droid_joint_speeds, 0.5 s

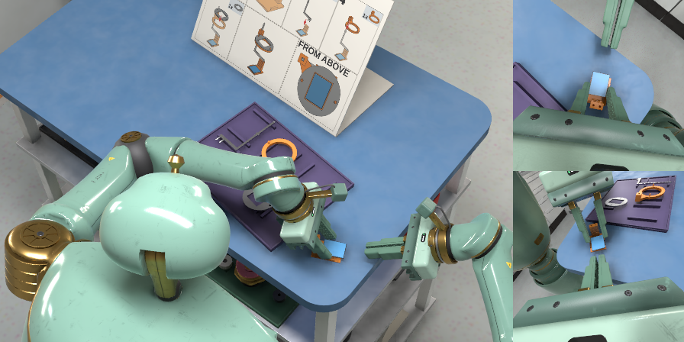R joints 71 56 -61 97 -75 87 -102, 477 -164 37, -22 84 -49, 97 26 0, 3. L joints 82 12 -72 109 -147 101 -17, 455 -81 25, 17 -42 -89, -96 -26 -6, 31. Torso joints 230. Base. Camera -300 -412 1363, 50 32 -80, 50 -87 -3

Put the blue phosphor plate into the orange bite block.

[0.00, 0.00, 0.00, 0.00, 0.00, 0.00, 0.00, 0.94, 0.08, 0.04, -0.12, 0.05, 0.02, -0.09, 0.10, 0.75, 0.001, 0.000, 0.000, 0.000]
